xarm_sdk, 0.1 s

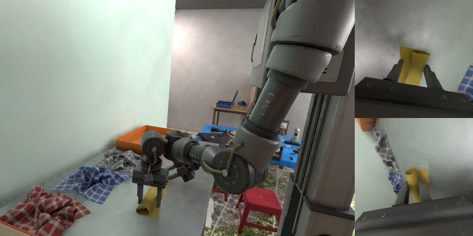R 427 -50 26, 82 6 -57, -57 -4 -82, 24. L 417 136 27, 0 0 -100, 100 8 0, 53. Base. Camera 201 670 452, 25 -94 -21, -96 -27 8
right.set_servo_cartesian([426.6, -50.0, 26.3, -125.0, 0.1, -85.7])
right.set_gripper_position(183)
left.set_servo_cartesian([416.8, 136.1, 27.4, -179.9, 0.1, 94.7])
left.set_gripper_position(412)
base.move(0.0, 0.0, 0.0)

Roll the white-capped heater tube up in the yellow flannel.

right.set_servo_cartesian([427.7, -50.0, 26.2, -125.1, 0.2, -85.7])
right.set_gripper_position(299)
left.set_servo_cartesian([416.9, 135.9, 27.5, -179.9, 0.1, 94.7])
